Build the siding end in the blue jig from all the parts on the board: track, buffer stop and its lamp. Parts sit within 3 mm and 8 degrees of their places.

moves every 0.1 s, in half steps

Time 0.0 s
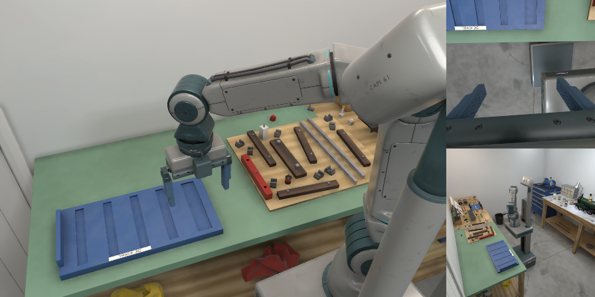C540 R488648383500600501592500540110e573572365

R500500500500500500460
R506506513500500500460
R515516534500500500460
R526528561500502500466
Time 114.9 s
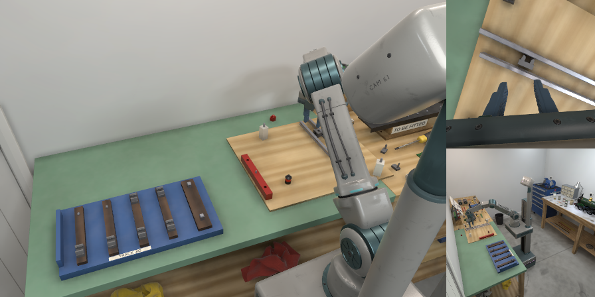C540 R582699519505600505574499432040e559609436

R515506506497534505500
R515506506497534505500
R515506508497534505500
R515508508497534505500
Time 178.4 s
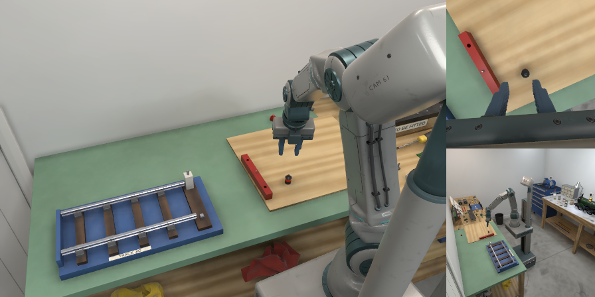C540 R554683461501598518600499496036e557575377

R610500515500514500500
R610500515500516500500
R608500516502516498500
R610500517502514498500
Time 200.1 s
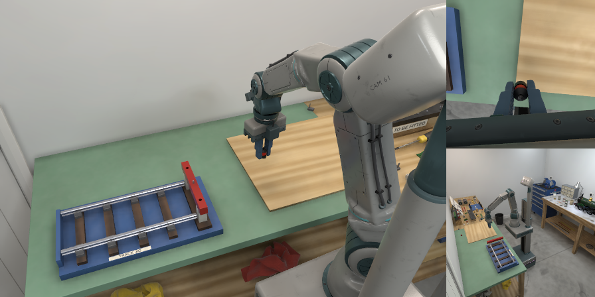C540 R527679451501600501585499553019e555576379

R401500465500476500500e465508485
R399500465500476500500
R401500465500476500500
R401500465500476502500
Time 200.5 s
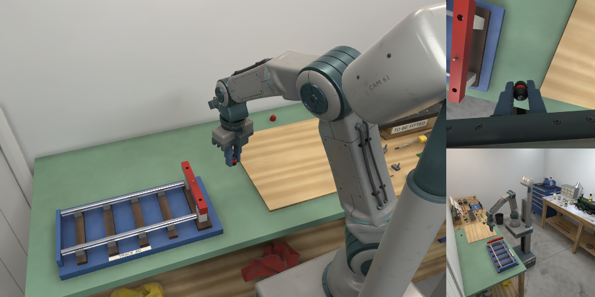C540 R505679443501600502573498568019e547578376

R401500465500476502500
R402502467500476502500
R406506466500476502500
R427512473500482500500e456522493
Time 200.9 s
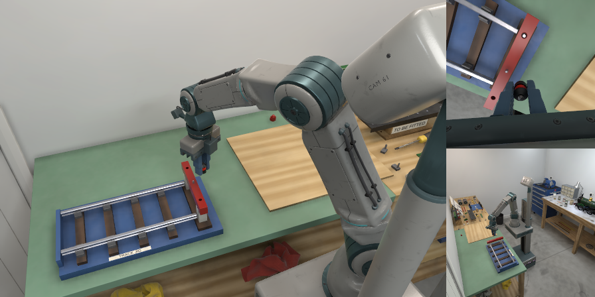C540 R484680436500600502560498580019e538582375

R451516481500490500500
R474512492
R494502499498498502500
hold
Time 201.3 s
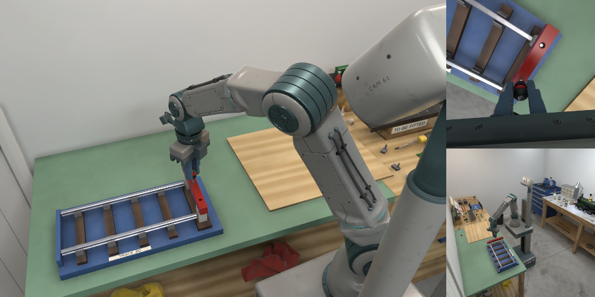C540 R479682434500600501557499582019e533585375

R502500500500500500500
hold
R500502500
R500510502
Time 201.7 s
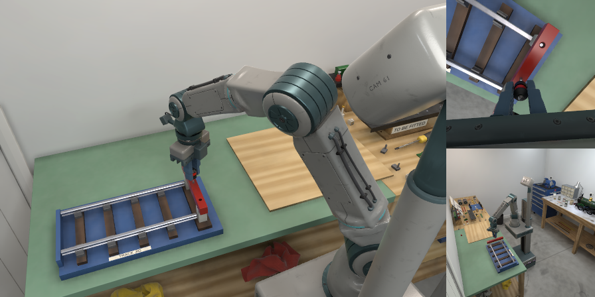C540 R479682434500600502557499582019e533585375

R498522502502500498500
R498522500
R500518498
R502514500
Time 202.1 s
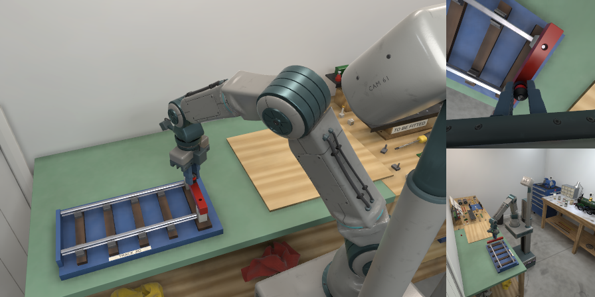C540 R479687434501600502557498582019e531586375

R500514502
R500510500
hold
hold
hold
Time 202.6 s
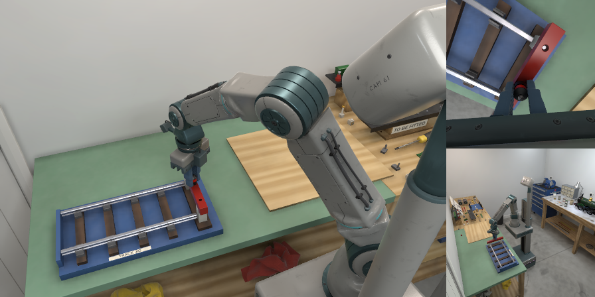C540 R479688435501600502557498582019e530587375

R500500500500500500511
hold
hold
hold
R500496500
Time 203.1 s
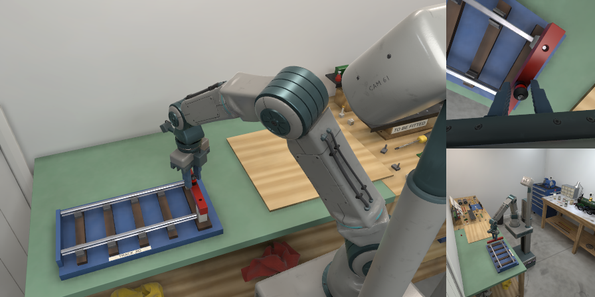C540 R479688435501600502557498582030e530587375

R502480500
R504458497500500500540
R511436492
R519420489
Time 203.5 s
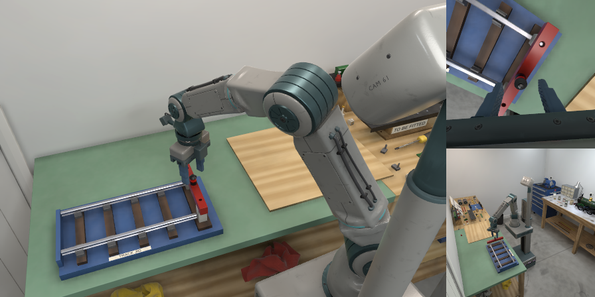C540 R480680434501600502557498582069e535584374

R526418484
R531422479
R533434479
R529450481
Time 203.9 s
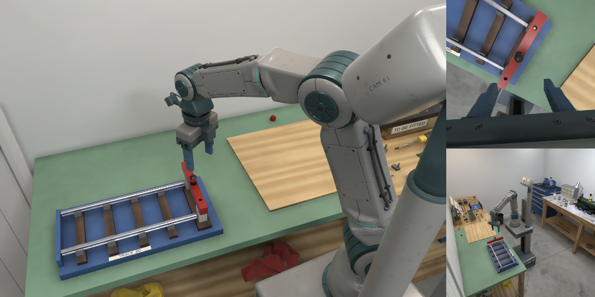C540 R486663430501600502557498582070e548577371

R517472489500500498500
hold
R500500500
hold
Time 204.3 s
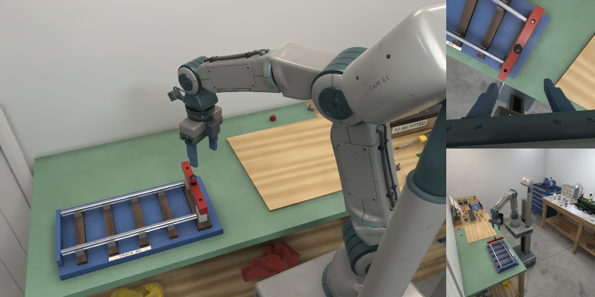C540 R488660428501600502558497582070e551576370

hold
hold
hold
hold
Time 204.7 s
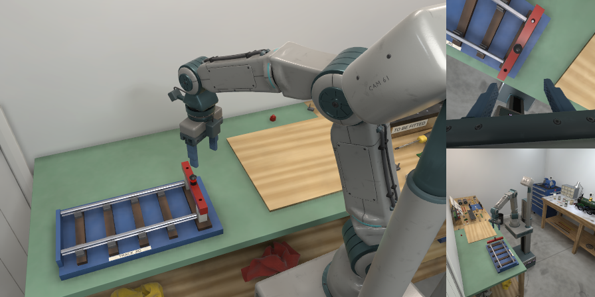C540 R489660428501600502558497582070e551576370

hold
hold
hold
hold
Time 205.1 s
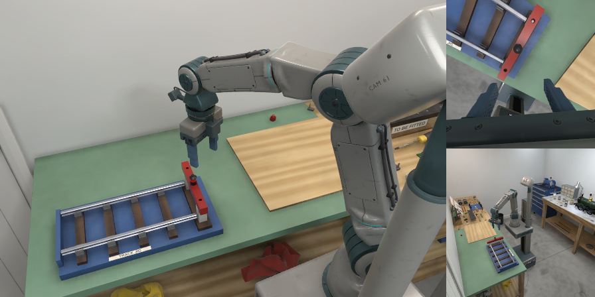C540 R489660428501600502557497582070e551576370

done
